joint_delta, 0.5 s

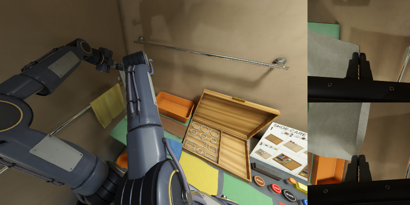R joints -91 61 -79 64 27 52 -72, 507 187 456, 78 15 -61, 60 11 79, 3. L joints 68 9 62 77 -8 47 -115, 562 388 457, 78 -12 -62, 61 -10 79, 2. Torso joints 580. Base. Head 15 45. Camera 50 24 736, 68 18 -71, 26 -97 0

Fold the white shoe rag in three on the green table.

R502494510499486499507501 L499500500499499501501501 B500500500 E501500
